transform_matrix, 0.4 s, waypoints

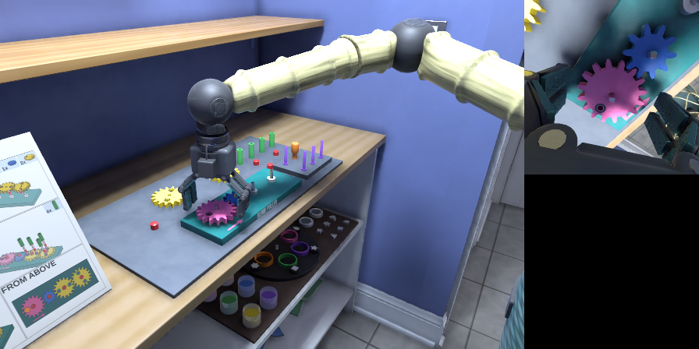R 738 -6 56, 0 0 -100, -89 -45 0, 106. Base. Camera 215 474 491, 57 -69 -45, -77 -64 0
matrix: 0.446 -0.895 0.002 0.738 -0.895 -0.446 0.003 -0.006 -0.002 -0.003 -1.000 0.056; gripper: 0.106
base: 0.000 0.000 0.000

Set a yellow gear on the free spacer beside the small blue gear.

matrix: 0.454 -0.891 -0.008 0.782 -0.891 -0.454 -0.002 -0.008 -0.002 0.008 -1.000 0.072
